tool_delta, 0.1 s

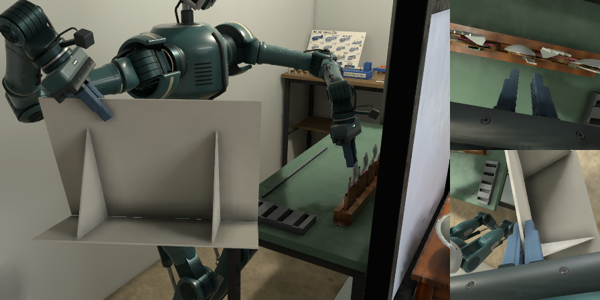R -229 231 844, 56 81 18, -7 26 -96, 3. L 367 500 1251, 21 97 -15, -57 0 -82, 18. Base. Camera 623, 0 34 94, 100 1 0

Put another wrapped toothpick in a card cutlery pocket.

R501499499500501500497 L478464485500500500500 B500500500
